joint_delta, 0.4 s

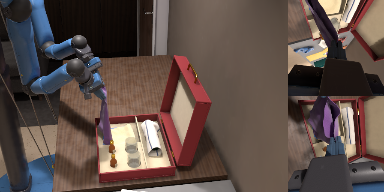R joints 40 -4 132 35 -113 -116, 400 -333 295, 47 30 -83, 87 -1 49, 2. L joints -54 11 110 -1 -79 134, 403 -221 292, 41 -53 -74, 87 -1 49, 2. Torso joints 812. Base. Camera 347 -1741 1172, 15 83 -53, 99 -16 1

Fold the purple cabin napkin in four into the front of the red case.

R447544420459523522498 L546538422543508476503 B500500500
